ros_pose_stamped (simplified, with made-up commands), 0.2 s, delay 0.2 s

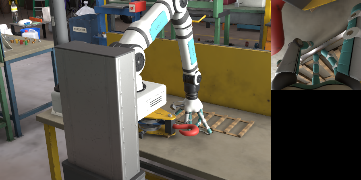R 536 -13 18, 1 0 -100, 100 3 1, 34, tips 0 -25 146, 112 -37 130, 15 21 147, -14 21 147, -112 -36 130. Base. Camera -917 -789 833, 74 57 -35, 59 -80 -4
pose: {position: {x: 0.5355, y: -0.0134, z: 0.0176}, orientation: {x: 0.696, y: 0.718, z: 0.002, w: 0.002}}
gripper: {position: 0.0341}
thumb: {thumb_x: 0.0000, thumb_y: -0.0247, thumb_z: 0.1465}
index: {index_x: 0.1123, index_y: -0.0367, index_z: 0.1296}
middle: {middle_x: 0.0148, middle_y: 0.0205, middle_z: 0.1470}
ring: {ring_x: -0.0142, ring_y: 0.0207, ring_z: 0.1470}
little: {little_x: -0.1121, little_y: -0.0365, little_z: 0.1299}
base: {forward: 0.0000, left: 0.0000, turn_left: 0.000}

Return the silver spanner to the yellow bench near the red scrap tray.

pose: {position: {x: 0.5382, y: -0.0158, z: 0.0189}, orientation: {x: 0.696, y: 0.718, z: 0.002, w: 0.002}}
gripper: {position: 0.0339}
thumb: {thumb_x: 0.0000, thumb_y: -0.0248, thumb_z: 0.1465}
index: {index_x: 0.1126, index_y: -0.0369, index_z: 0.1293}
middle: {middle_x: 0.0148, middle_y: 0.0204, middle_z: 0.1470}
ring: {ring_x: -0.0144, ring_y: 0.0204, ring_z: 0.1469}
little: {little_x: -0.1125, little_y: -0.0370, little_z: 0.1294}
base: {forward: -0.0002, left: 0.0000, turn_left: 0.000}
